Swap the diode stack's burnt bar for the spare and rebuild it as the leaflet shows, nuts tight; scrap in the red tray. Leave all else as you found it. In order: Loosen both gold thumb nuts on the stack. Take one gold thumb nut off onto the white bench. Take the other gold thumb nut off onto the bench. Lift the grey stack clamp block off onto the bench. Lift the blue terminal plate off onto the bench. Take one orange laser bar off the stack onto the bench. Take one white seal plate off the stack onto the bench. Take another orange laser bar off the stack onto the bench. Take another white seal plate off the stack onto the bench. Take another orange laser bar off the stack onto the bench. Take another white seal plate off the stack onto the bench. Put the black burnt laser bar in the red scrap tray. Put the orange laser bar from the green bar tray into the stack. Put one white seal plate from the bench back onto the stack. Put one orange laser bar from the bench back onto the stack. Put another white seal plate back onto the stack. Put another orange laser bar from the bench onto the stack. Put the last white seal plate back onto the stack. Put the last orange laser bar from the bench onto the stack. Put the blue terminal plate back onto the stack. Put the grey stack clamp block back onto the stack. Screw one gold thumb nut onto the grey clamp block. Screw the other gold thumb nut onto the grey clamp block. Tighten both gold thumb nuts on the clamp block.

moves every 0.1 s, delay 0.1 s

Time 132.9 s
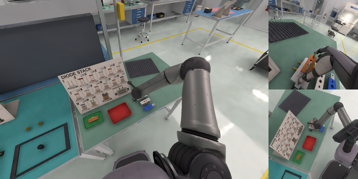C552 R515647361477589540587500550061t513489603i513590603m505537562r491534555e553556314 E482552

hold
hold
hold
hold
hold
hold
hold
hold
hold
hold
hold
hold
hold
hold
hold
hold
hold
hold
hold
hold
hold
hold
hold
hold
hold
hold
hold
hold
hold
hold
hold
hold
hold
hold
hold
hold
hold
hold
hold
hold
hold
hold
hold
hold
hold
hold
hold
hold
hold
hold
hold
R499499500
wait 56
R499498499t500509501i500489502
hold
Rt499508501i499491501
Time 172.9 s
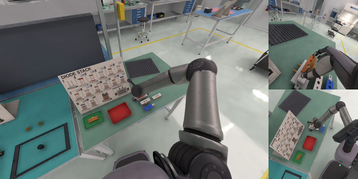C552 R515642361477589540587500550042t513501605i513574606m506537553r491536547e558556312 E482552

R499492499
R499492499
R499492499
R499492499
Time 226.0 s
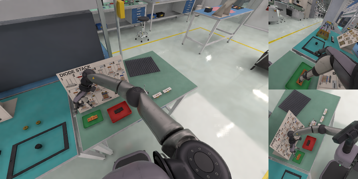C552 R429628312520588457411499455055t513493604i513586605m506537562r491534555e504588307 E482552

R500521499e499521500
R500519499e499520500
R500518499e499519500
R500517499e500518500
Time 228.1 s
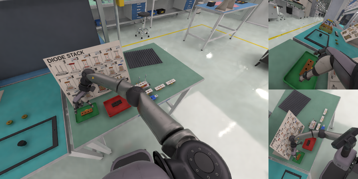C552 R429628312521588458411499455055t513493604i513586605m506537562r491534555e504588307 E482552

R501506499501500499500
R500507499
R500507499
R500506499
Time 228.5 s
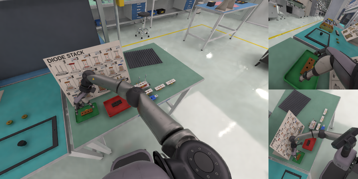C552 R430630312522588458411501455055t513493604i513586605m506537562r491534555e504588307 E482552

R500506500
R500506499
R500506499
R500506499
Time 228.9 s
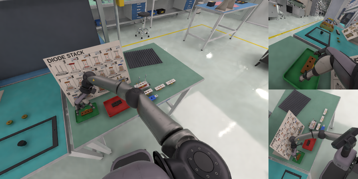C552 R430632312522588459411501455055t513493604i513586605m506537562r491534555e503589307 E482552

R500506499
R500505499
hold
hold
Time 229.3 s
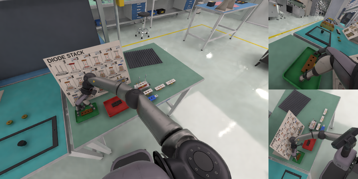C552 R430635312522588458411501455055t513493604i513586605m506537562r491534555e503590306 E482552

hold
Rt500505500i500495500
hold
Rt500505500i500495500
Rt499505500i500494500
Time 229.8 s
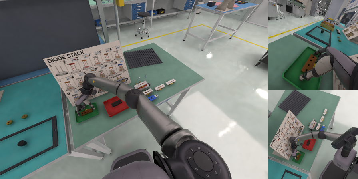C552 R429635312522588459411501455051t513496605i513583605m506537562r491534555e503590306 E482552

Rt499506500i500493500
Ri500493500
Rt499506500i499492500
Rt499503500i499497500
Rt499507501i500492501
Rt500513501i501485501m500500498r500500498
Rt500520500i501479500m500500497
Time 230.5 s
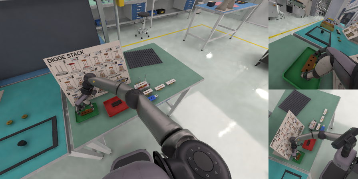C552 R429635312522588458411501455043t513501604i513576605m506537562r491534555e503590306 E482552

Ri501480499r500500497
Rm500500497
R501502500m500500497r500500498
Rr500500498
Rm500500497r500500498
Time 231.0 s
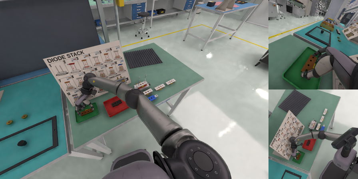C552 R429634312521588458411500455041t513502605i513575605m506537558r491534552e503590306 E482552

hold
Rm500500498r500501498
Rm500500498r500501498
R501500500
R501499500
R500497500m500501499r500501498
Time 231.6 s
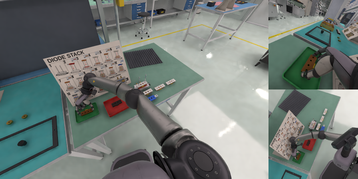C552 R429634312522588458411500455041t513502605i513575605m506537554r491535549e503590306 E482552

R500495499
R500491499
R500488499
R500485499
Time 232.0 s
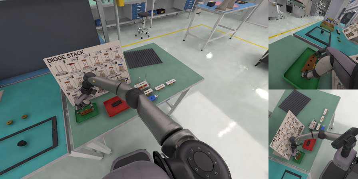C552 R430633312522588459411501455042t513502605i513575605m506538553r491535547e504590307 E482552

R500484499
R500485499
R500487499
hold
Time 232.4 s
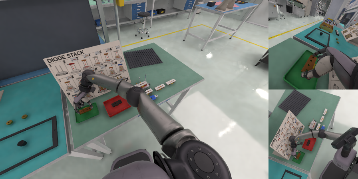C552 R430628312522588459411501455042t513502605i513575605m506538553r491536547e504588308 E482552

hold
hold
hold
R500497499
R500491499t502519500r500501500e500493500
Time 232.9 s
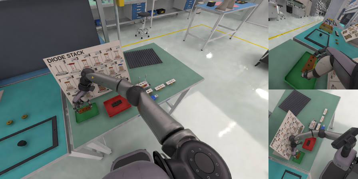C552 R430626312522588459411501455042t513502605i513575605m506538553r491536547e504587308 E482552

R500482499e500485500
R500474499e500478500
R500471499e500475500
R500471499e500474500
